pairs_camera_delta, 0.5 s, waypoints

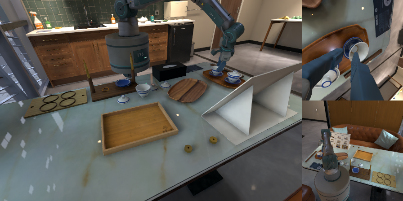R 460 -236 929, 15 45 88, 21 -88 42, 25. Base. Camera 1187, -3 -83 -56

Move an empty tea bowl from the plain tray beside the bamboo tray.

position x=+7 y=+24 z=+35 rotation rx=+0.0 ry=+0.1 rz=-0.1 | base forward=+0 left=+0 turn_left=+0.0
